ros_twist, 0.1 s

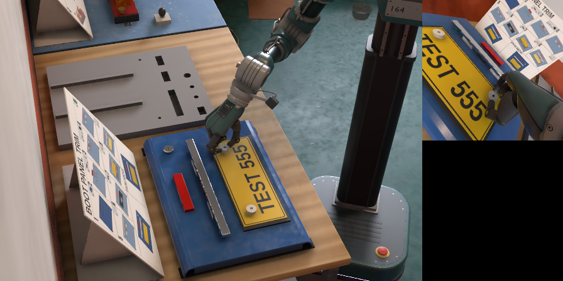R 378 -394 48, 5 4 -100, 78 -62 1, 11, tips 17 29 106, 18 64 107, 7 45 63, -10 42 56, -22 42 51. Base. Camera 1623 -111 1271, -71 -18 -68, -26 97 1

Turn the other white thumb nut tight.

twist: {linear: {x: 0.001, y: 0.013, z: 0.000}, angular: {x: 0.06, y: 0.07, z: -1.93}}
gripper: {position: 0.000}
thumb: {thumb_x: 0.000, thumb_y: 0.000, thumb_z: 0.000}
index: {index_x: 0.000, index_y: 0.000, index_z: 0.000}
middle: {middle_x: 0.000, middle_y: 0.000, middle_z: 0.000}
ring: {ring_x: 0.000, ring_y: 0.000, ring_z: 0.000}
little: {little_x: 0.000, little_y: 0.000, little_z: 0.000}
cmd_vel: {linear: {x: 0.000, y: 0.000}, angular: {z: 0.00}}
